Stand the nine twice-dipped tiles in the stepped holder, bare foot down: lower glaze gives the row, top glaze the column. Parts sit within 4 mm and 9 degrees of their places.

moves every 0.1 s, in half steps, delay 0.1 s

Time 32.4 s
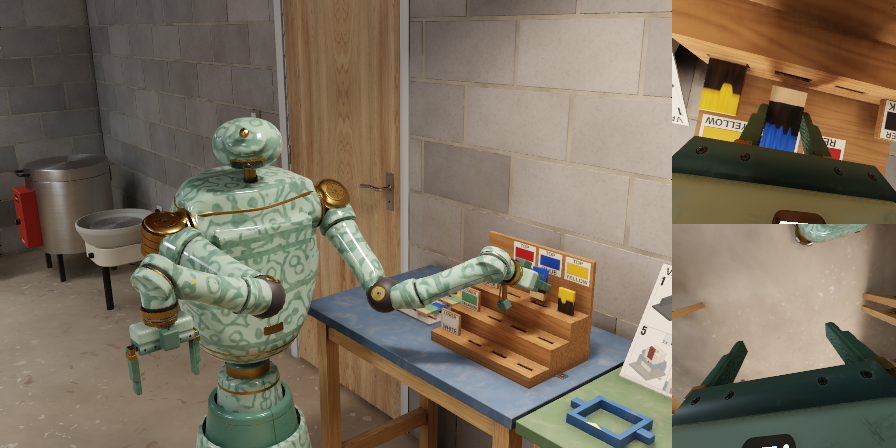C517 R412678555500600501580499560110e456653603 L630682679572547551442500581044e526682670

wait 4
L499498501
hold
hold
L501504504504500493500
L504510507509502486500
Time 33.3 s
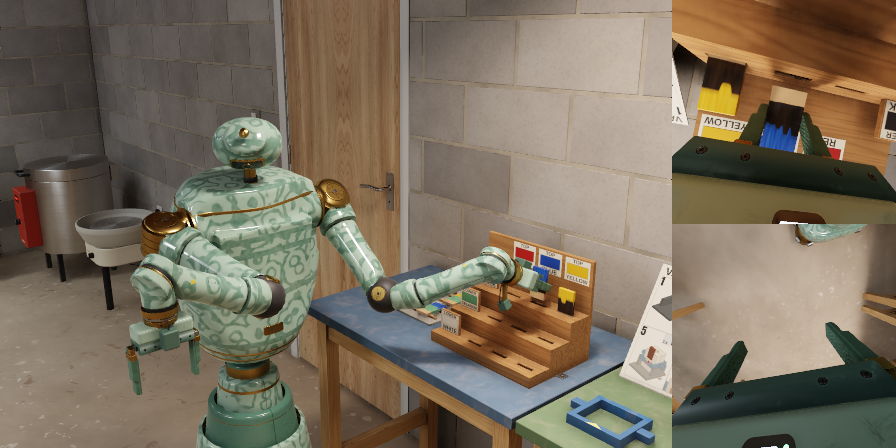C517 R412678555500600501580499560110e456653603 L630682679572547552442500581044e526682670

L504520507509502486500
L501526504506500492500
L499528501
L499526501501500499500
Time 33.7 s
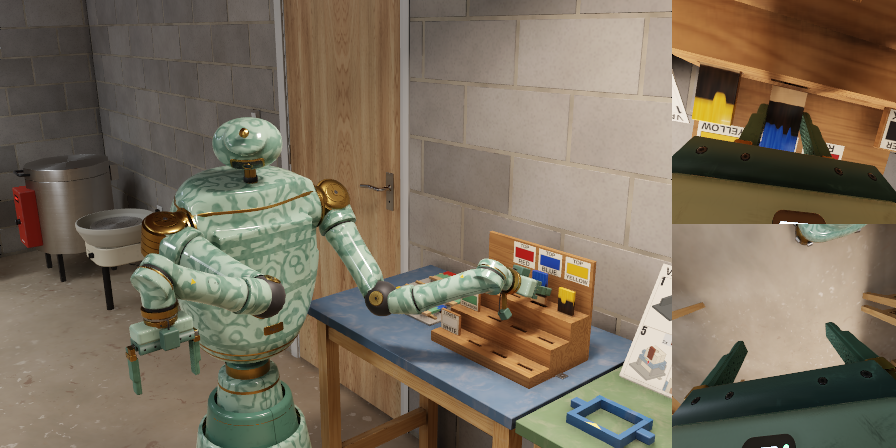C517 R412678555500600501580499560110e456653603 L630686680575538553442500581044e524686675

L499520501
L500512500
L500504500
hold
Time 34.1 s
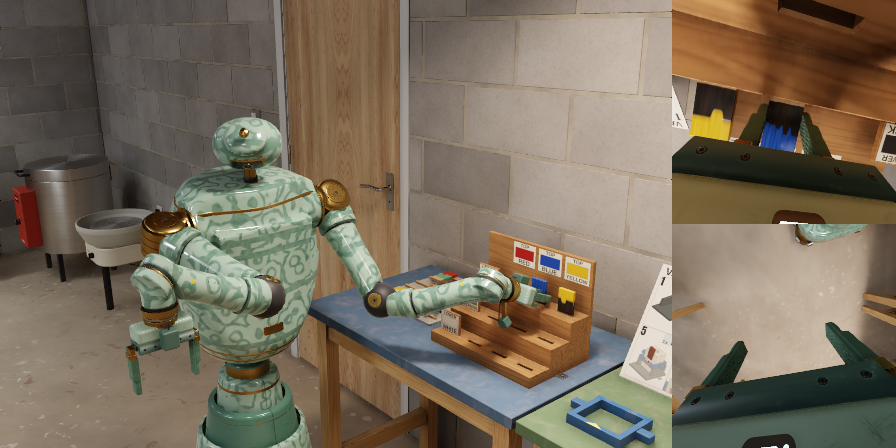C517 R412678555500600501580499560110e456653603 L630691680576537554442500582044e524688676

hold
L499500501500500500516
hold
hold
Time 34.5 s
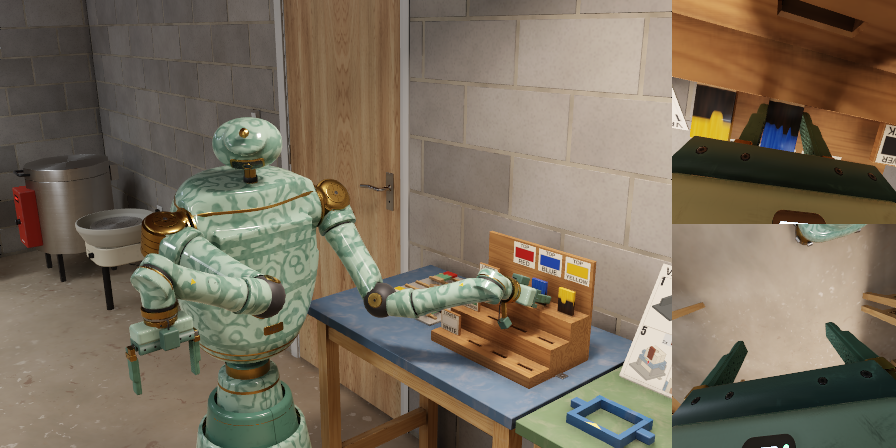C517 R412678555500600501580499560110e456653603 L630691680576537554442500581058e524688676

hold
L492494497500500500503
L476484489499500501500
L455474490496502507500
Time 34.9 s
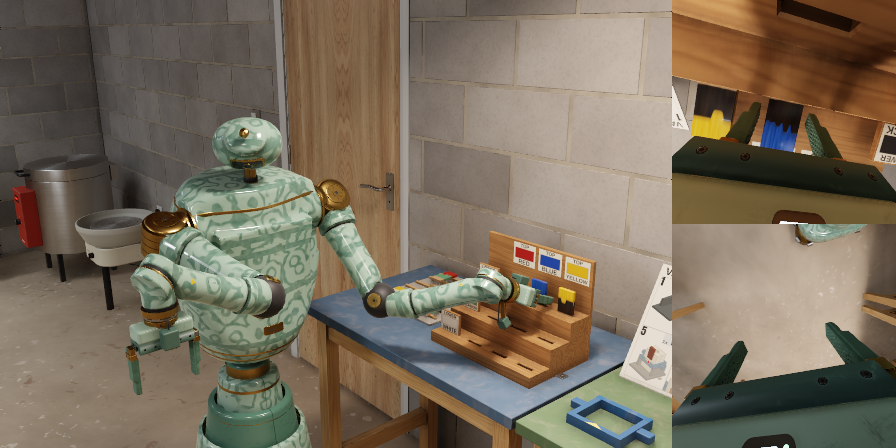C517 R412678555500600501580499560110e456653603 L629690680576537554442500582063e523688676

L433466503488502517500e458502471
L426468521484500524500e458496468
L432478539481500529500
L441488556478500532500
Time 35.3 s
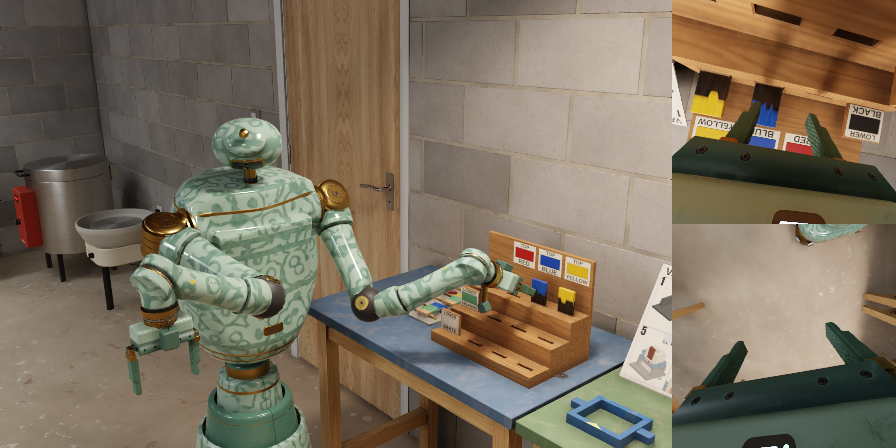C517 R412678555500600501580499560110e456653603 L616684681571551549443500582063e515688670

L446496565478500532500
L449500568478500532500
L447502569478500532500
L446504571478500532500
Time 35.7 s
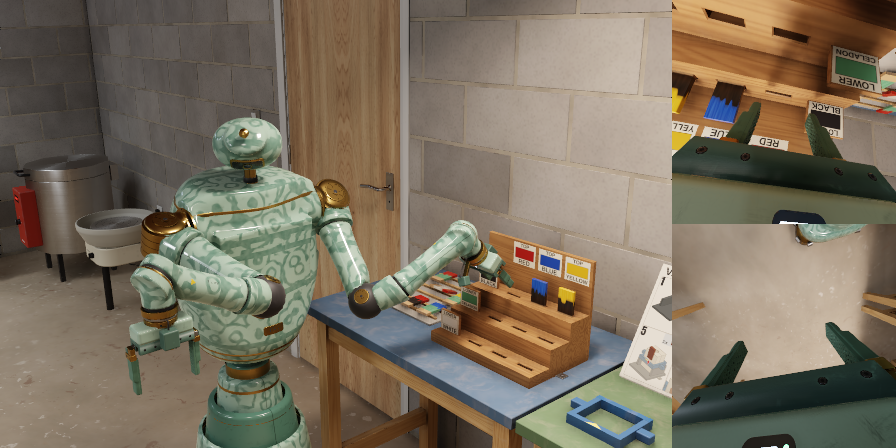C517 R412678555500600501580499560110e456653603 L605683695557572538444501583063e513683664

L446506574479500533500
L444510575479500533500e553458491
L444512575477500533500e559458502
L441516575477500533500e565456507
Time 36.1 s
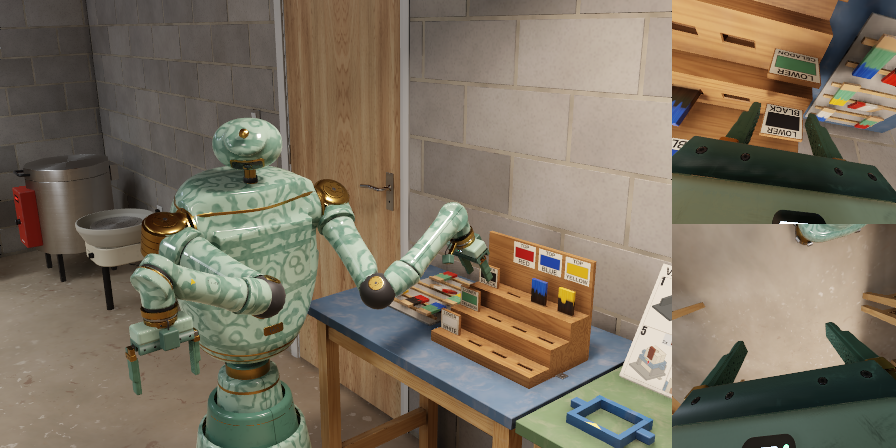C517 R412678555500600501580499560110e456653603 L596685708542587528445500583063e521675660

L443518574479500533500
L442524572479500533500
L442526572478500532500
L442528569478500532500
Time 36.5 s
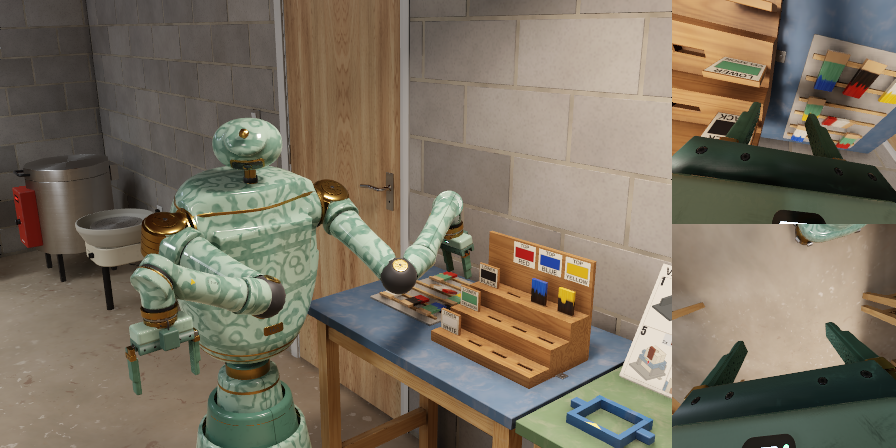C517 R412678555500600501580499560110e456653603 L582690725518598511445500584063e534666663

L440532568479500533500
L439536566479500533500
L440538565479502533500
L442540564479502531500e546498575
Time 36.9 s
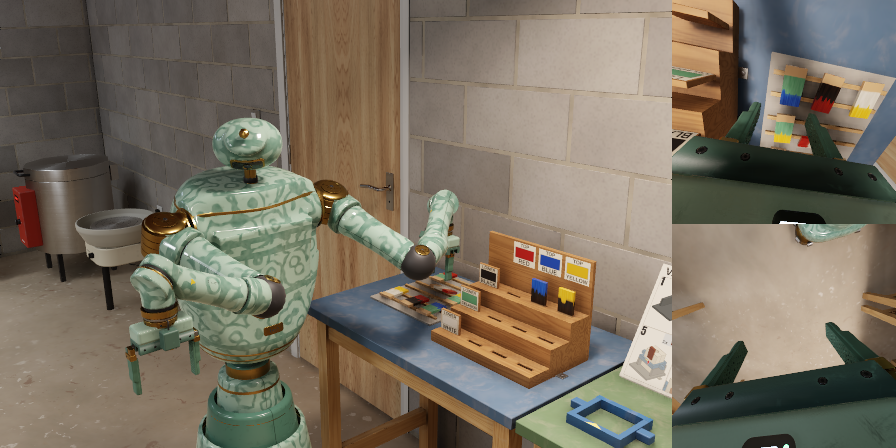C517 R412678555500600501580499560110e456653603 L570697739494600496445500584063e548662674

L443544562479500531500e541498575
L449548560481500529500e531510576
L458554554484502526500e517524573
L471550542490502518500
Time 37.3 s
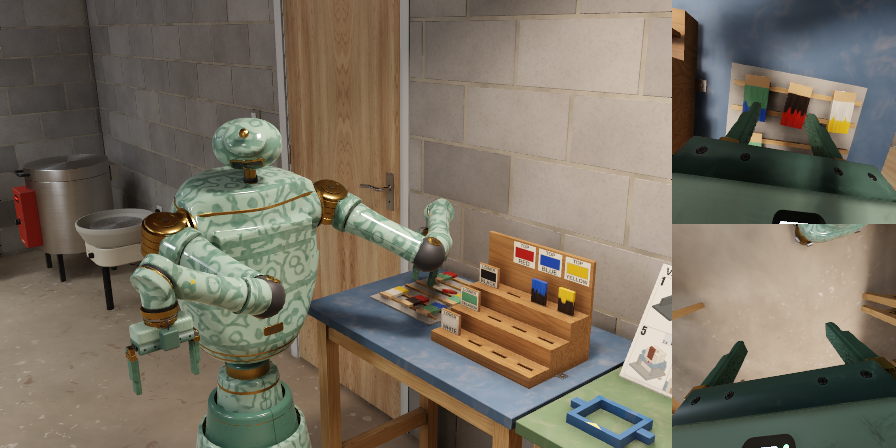C517 R412678555500600501580499560110e456653603 L559707752473594481446501584063e556662690

L488536525496502510500
L497520511498500504500
L500508506
L500502503
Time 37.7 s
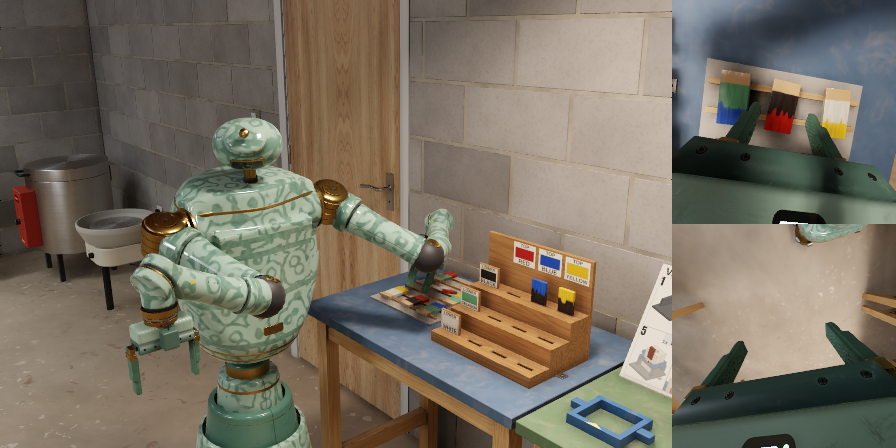C517 R412678555500600501580499560110e456653603 L556714756466591478446501584063e557666699

L500500500
hold
hold
hold
hold
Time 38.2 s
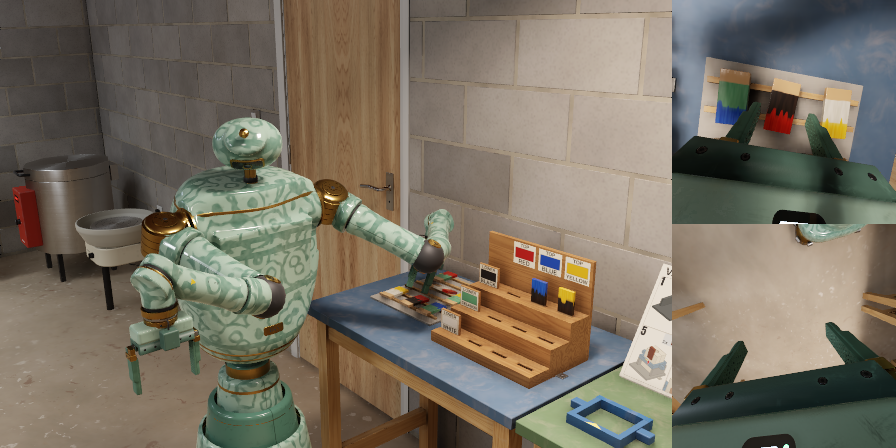C517 R412678555500600501580499560110e456653603 L557714757466591478446500584063e557666699

hold
L500500500
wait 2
L500500500
hold
L499502499
L494516497
L492532494500502500500
L493540493
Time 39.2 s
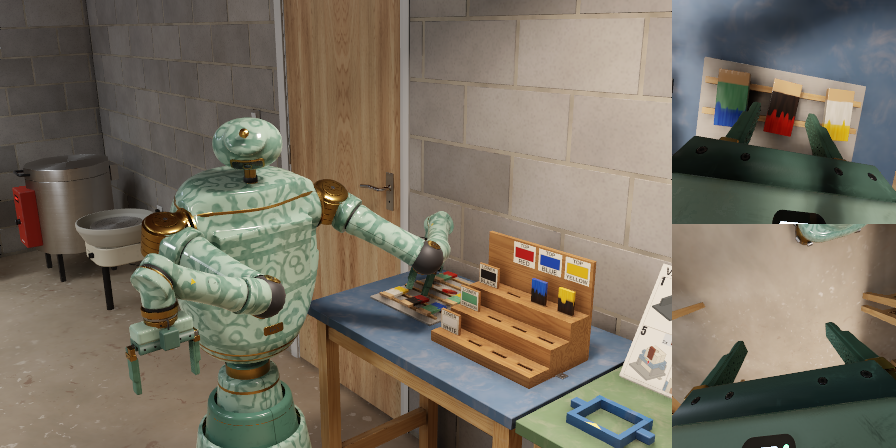C517 R412678555500600501580499560110e456653603 L556717756466591478446500584063e556667699

L493538493
L494528497
L496518498
hold
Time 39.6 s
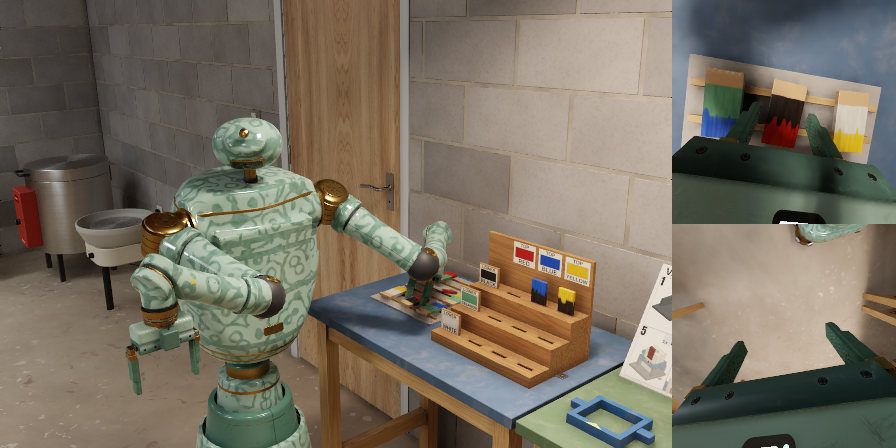C517 R412678555500600501580499560110e456653603 L555724755466591478447500585063e554672698

hold
hold
L499500501500500500472
hold
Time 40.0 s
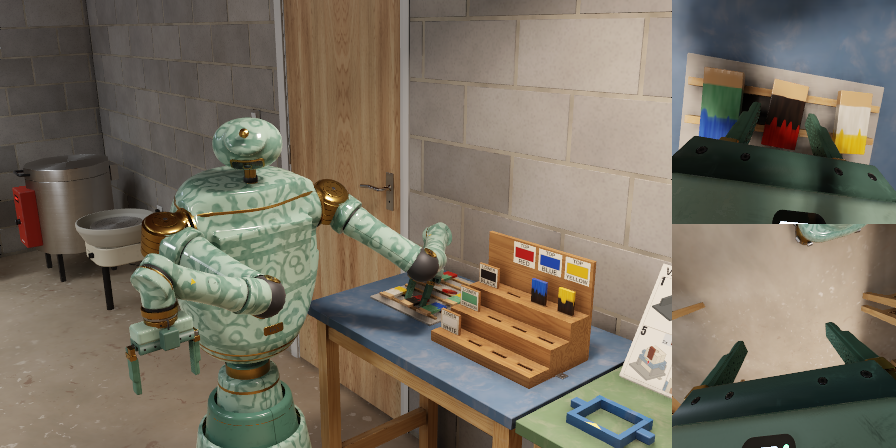C517 R412678555500600501580499560110e456653603 L555725755466591478447500585062e553672698

hold
hold
L500488500
L501468499501500499500
L507442490504500493500
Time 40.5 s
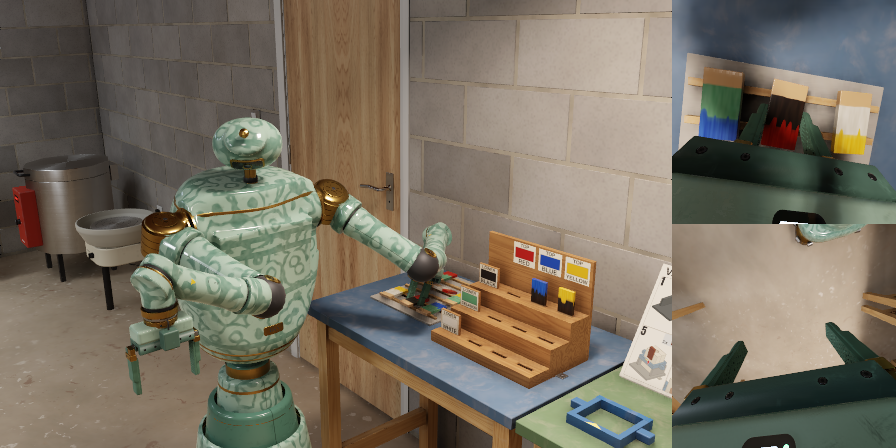C517 R412678555500600501580499560110e456653603 L555724755466591478447500585044e553672698

L516418476507500487500
L529408461512498483500e504454444
L540412449516496476500
L545422440519496471500
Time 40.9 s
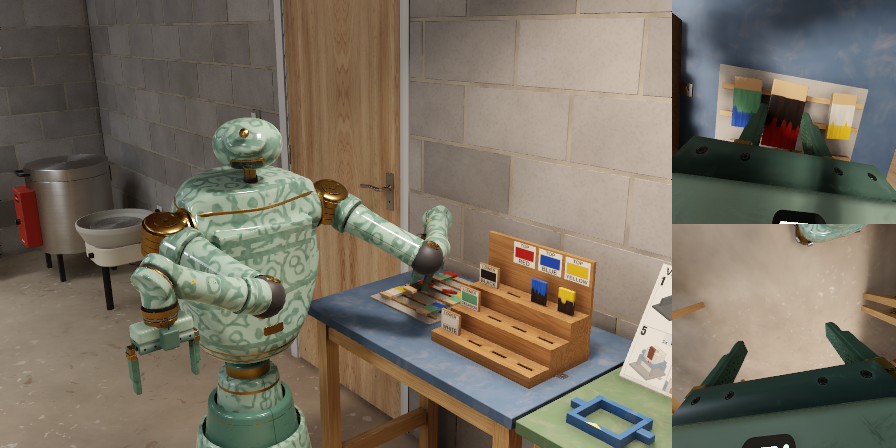C517 R412678555500600501580499560110e456653603 L558709750474595484447500585044e555664690

L551430435519498468500
L554438432521498467500
L556442431522496468500
L558444431522496468500
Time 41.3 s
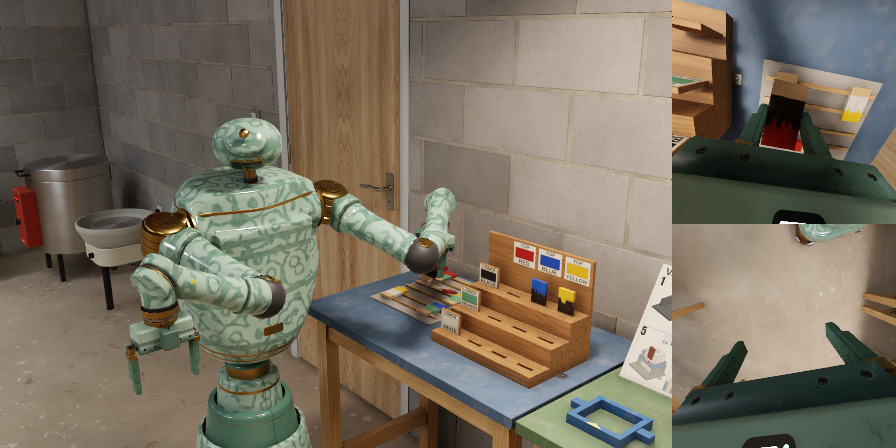C517 R412678555500600501580499560110e456653603 L569694737496600498445500583044e548657672

L560448429522498468500e432510440
L561454431521500467500e429524449
L563460432521500467500e433530461
L563466435522498468500e437536474
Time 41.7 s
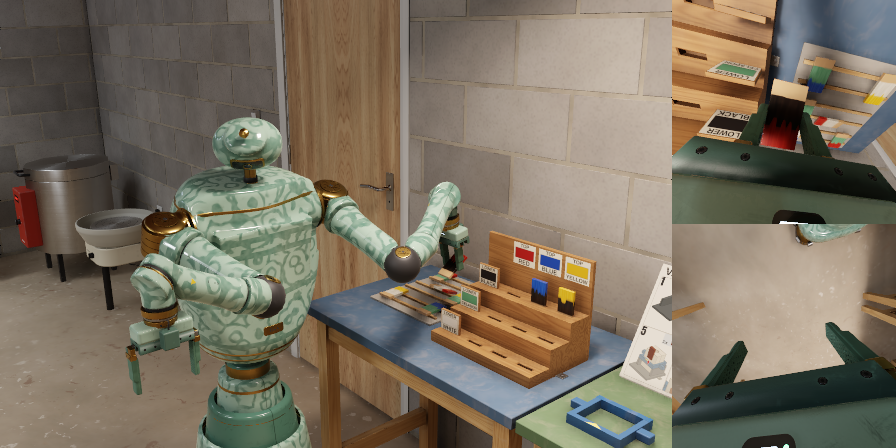C517 R412678555500600501580499560110e456653603 L581683722519597514443499582044e535658659

L562472438523498467500
L562476444523500467500
L562482449523500467500
L562488455523500467500
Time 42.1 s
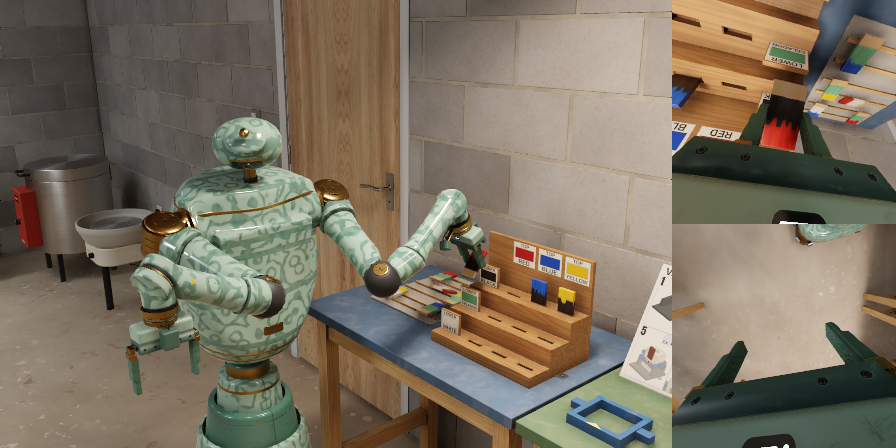C517 R412678555500600501580499560110e456653603 L594676708541586529442500581044e523666656

L560492462523500467500
L557496470522500468500
L554502479522500468500
L549506484522502471500
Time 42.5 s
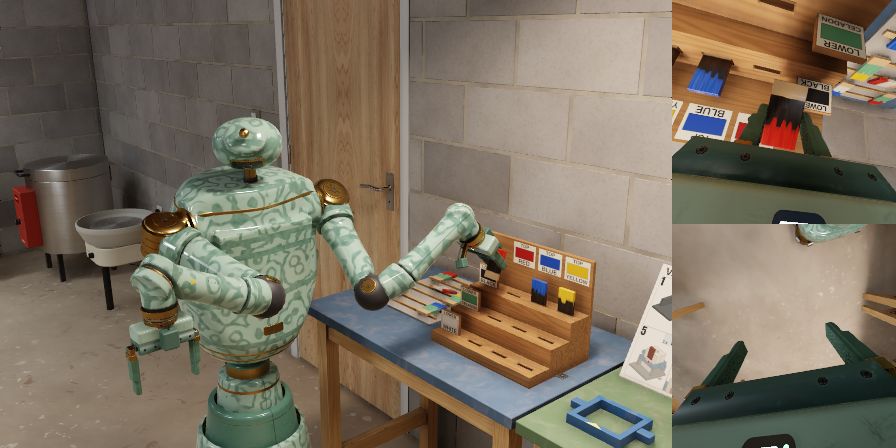C517 R412678555500600501580499560110e456653603 L607674699559569542441500581044e517677660

L540512490518502475500
L531516495513500482500
L523518501509500486500
L513518502507500490500e498526527
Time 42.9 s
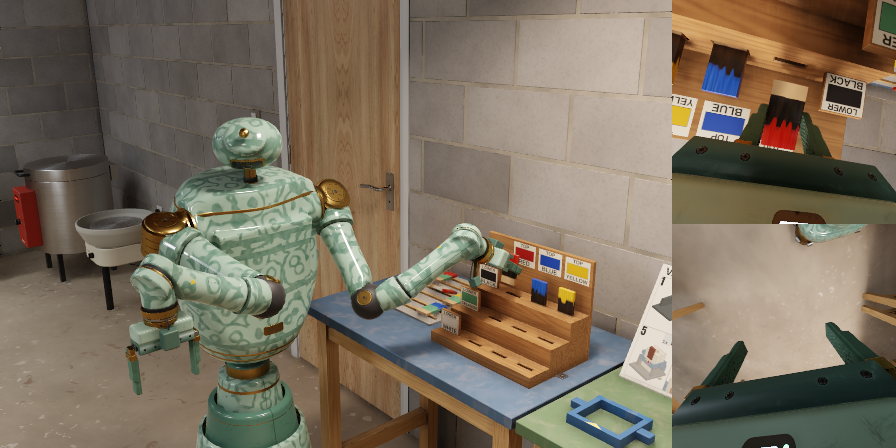C517 R412678555500600501580499560110e456653603 L615677696570552550442500581044e515685667

L507514502
L503510503
hold
hold
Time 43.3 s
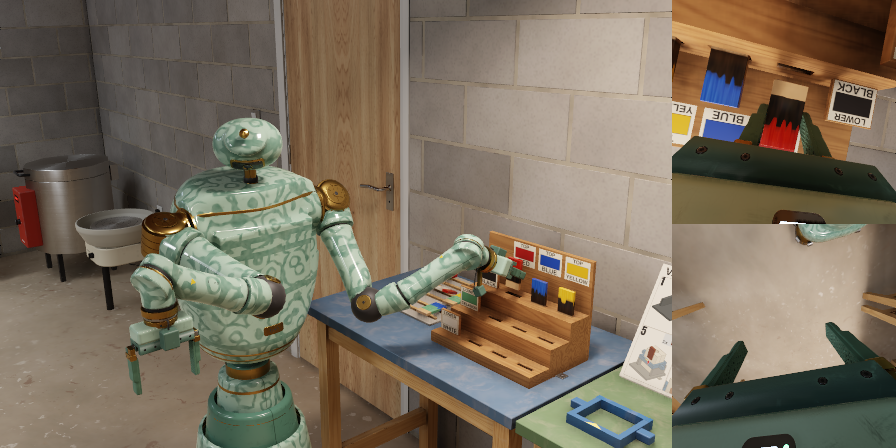C517 R412678555500600501580499560110e456653603 L617680696572547551442500581044e515689671

hold
L503508506504500493500
L504518510507500487500
L503526509507502490500
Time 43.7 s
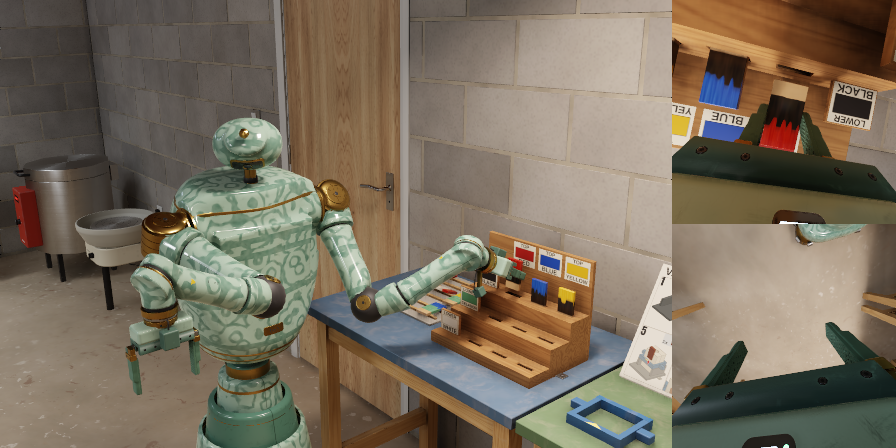C517 R412678555500600501580499560110e456653603 L617680696572547551442500581044e515690672

L501528504503502494500
L500528500
L499526501
L501522501
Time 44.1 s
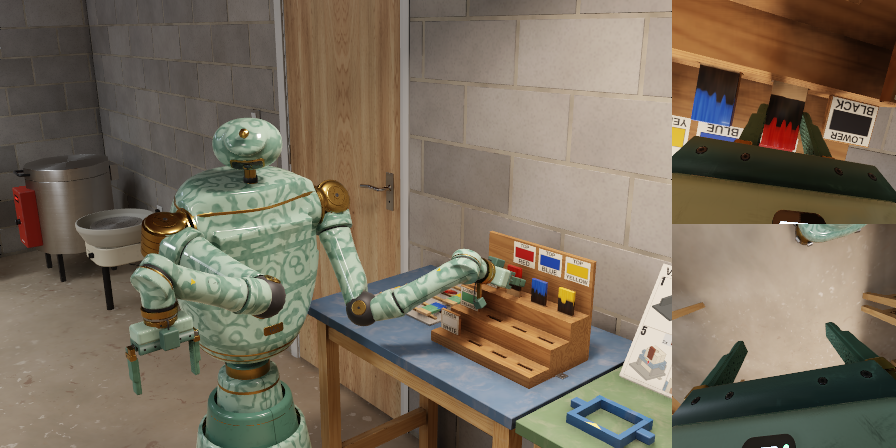C517 R411678555500600501580499560110e456653603 L618686697575540552442501582044e512694676

L501512501
hold
L499502501
hold
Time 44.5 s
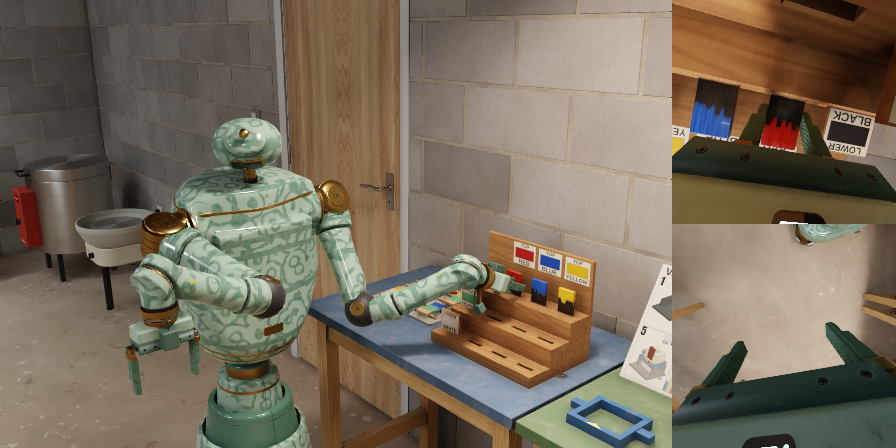C517 R412678555500600501580499560110e456653603 L618689697575540552442501582044e511695677

hold
L499502501500500500516
hold
hold
L500498500
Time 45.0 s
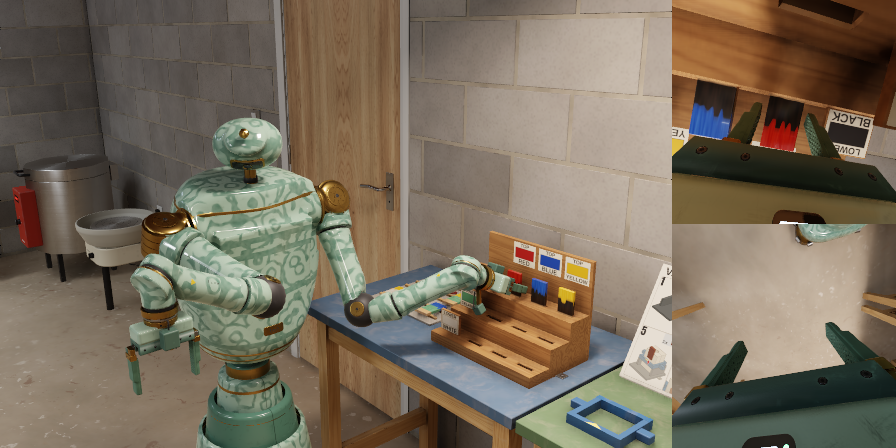C517 R412678555500600501580499560110e456653603 L618690698575540553442501582060e511695678

L492492497499500501503
L476482489498500504500
L457472486496500510500
L439466494488500519500e481484468
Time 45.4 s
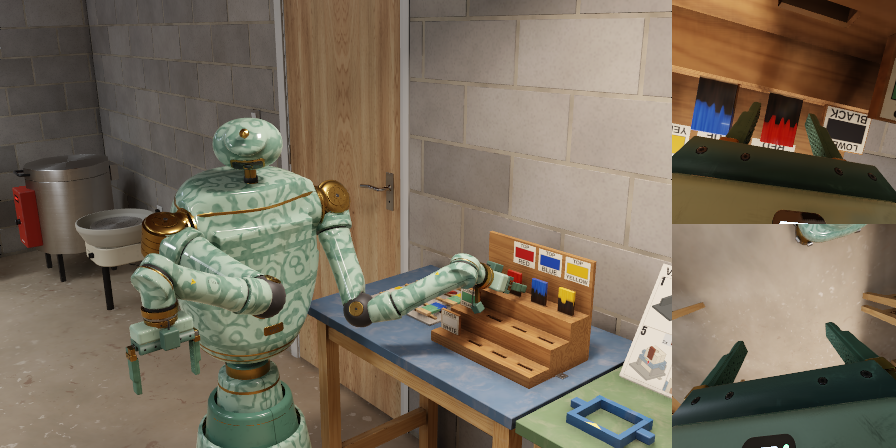C517 R412678555500600501580499560110e456653603 L616688697575541552443500582063e509695676

L435468510481500526500e494476467
L444478525478500532500e505460453
L455488537477500533500
L458494543477500533500
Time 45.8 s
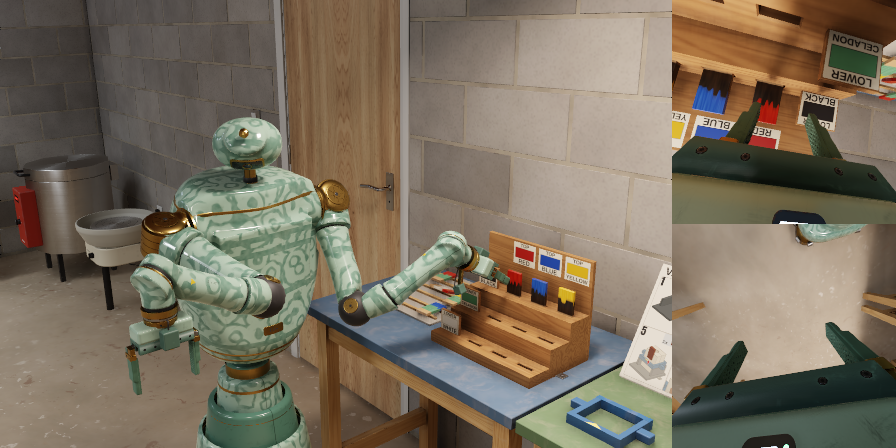C517 R412678555500600501580499560110e456653603 L604682698567559546443500582063e507689668

L459496547477500533500
L459498550477498533500
L458502554477498533500
L458504557477498533500
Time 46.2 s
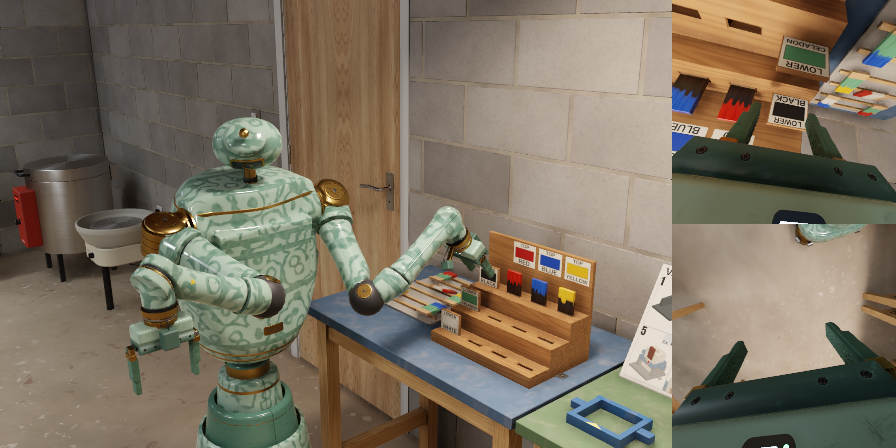C517 R412678555500600501580499560110e456653603 L596682707550579534443500582063e515678660

L459506561477498533500
L462512564478498532500
L464518567478498532500
L469524569477496533500
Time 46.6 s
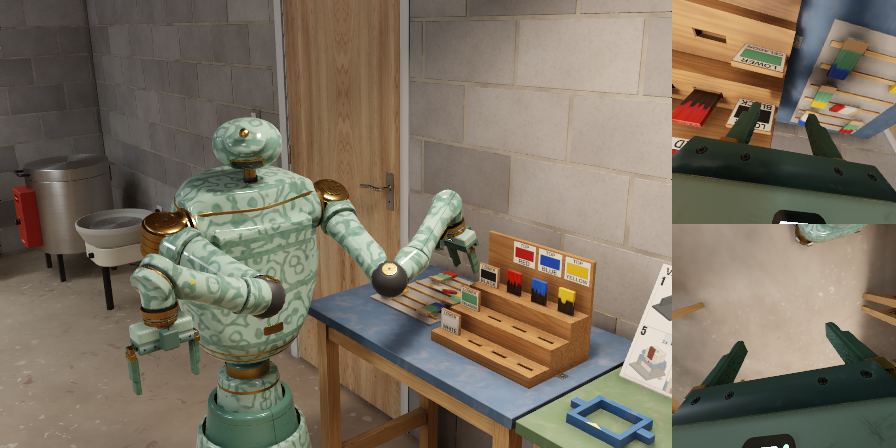C517 R412678555500600501580499560110e456653603 L587683720530593520443501582063e530666660

L477532569477496533500
L485538569477498533500e577478573
L494544569477498531500
L501548568477496531500
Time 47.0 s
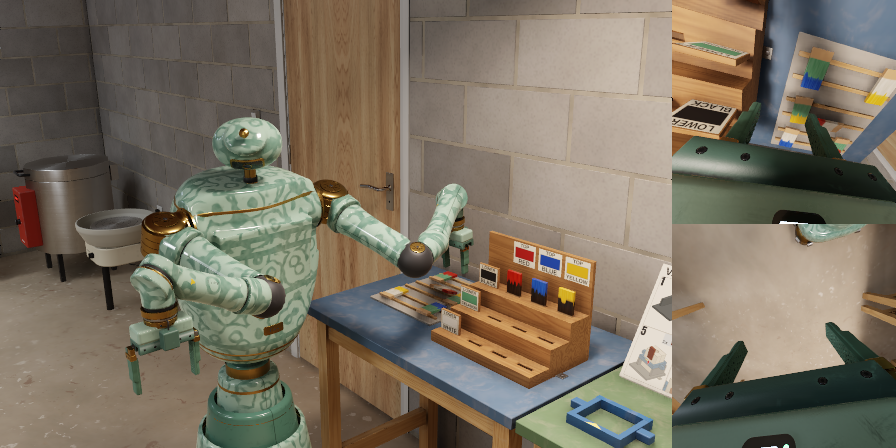C517 R412678555500600501580499560110e456653603 L583690734506600504441500581063e547658671

L511552564477496531500
L518556560477496531500
L523560556479496528500
L527564552482498522500
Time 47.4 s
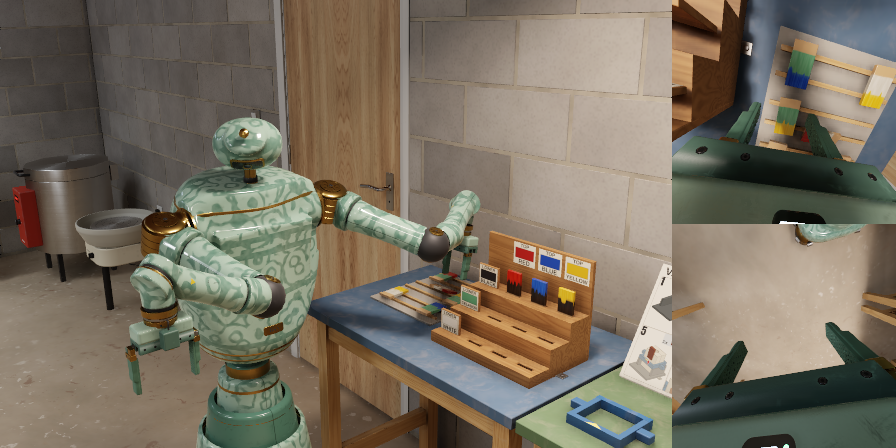C517 R412678555500600501580499560110e456653603 L584701748483598487439500579063e560655692

L524556537487498515500
L516538523494498508500
L510522510
L504510504
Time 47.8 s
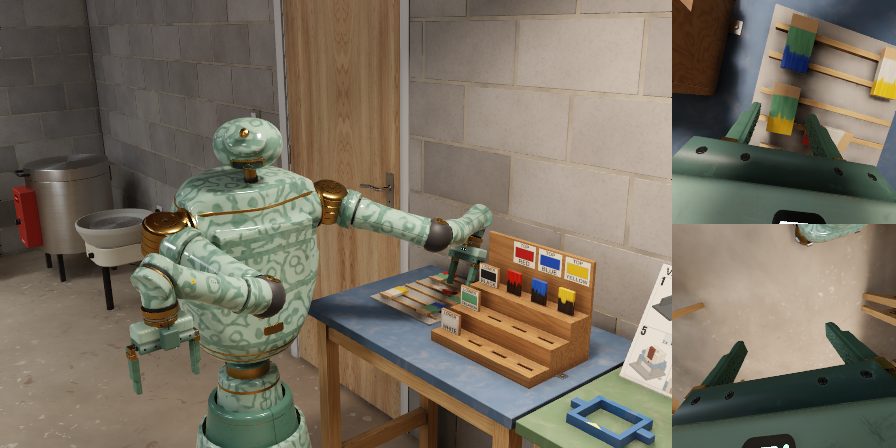C517 R412678555500600501580499560110e456653603 L589712755471593476438501578063e564655710

L501504501
hold
hold
hold
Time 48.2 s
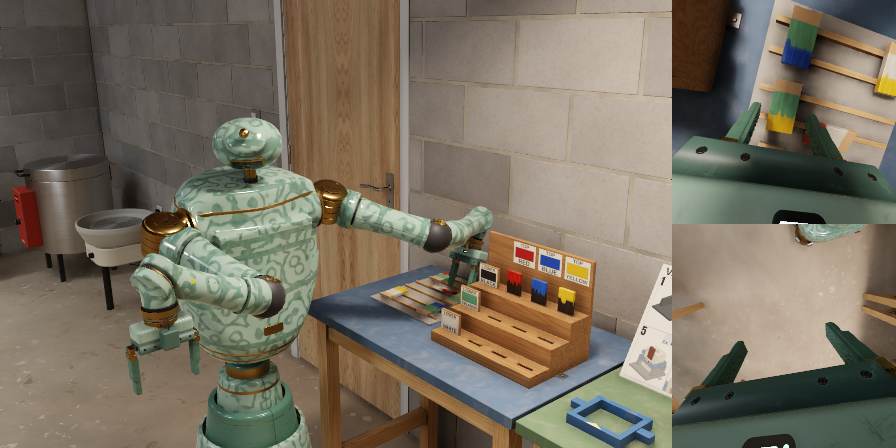C517 R412678555500600501580499560110e456653603 L590714756471593477438500578063e564656711

L496516498
L493534496
L492542494
L493538496
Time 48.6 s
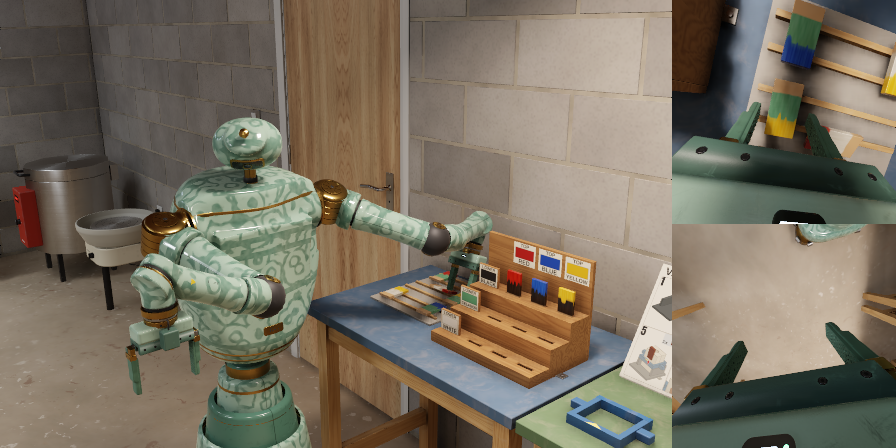C517 R412678555500600501580499560110e456653603 L589719756471593477438500578063e563658711

L496528498
L497518500
hold
L499502499
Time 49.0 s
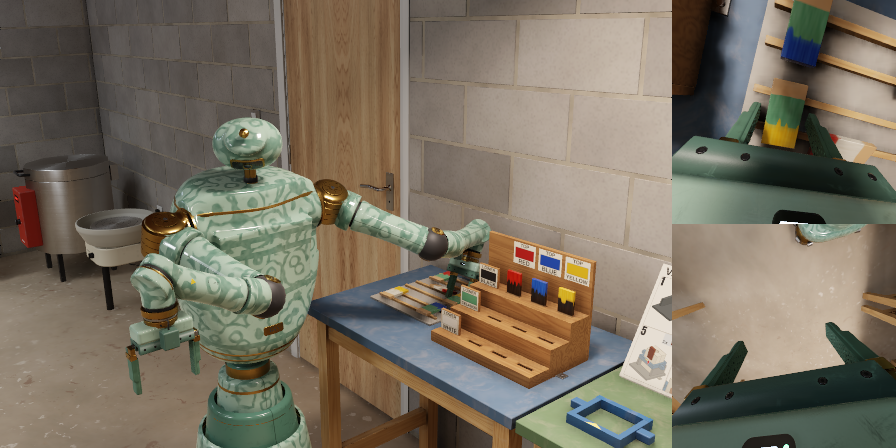C517 R412678555500600501580499560110e456653603 L588725755471593477438500578063e561662711

hold
L500500500500500500472
hold
hold
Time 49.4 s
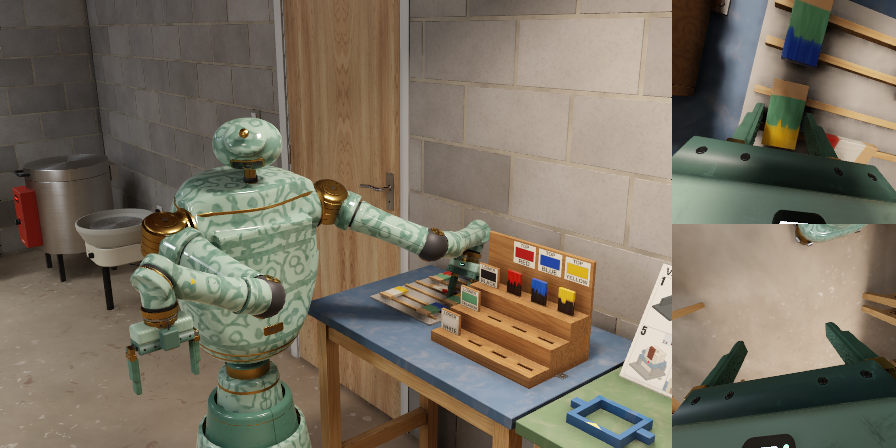C517 R412678555500600501580499560110e456653603 L588725755471593477438500578045e561662711

hold
L499486499
L497466497
L495440491503500494500
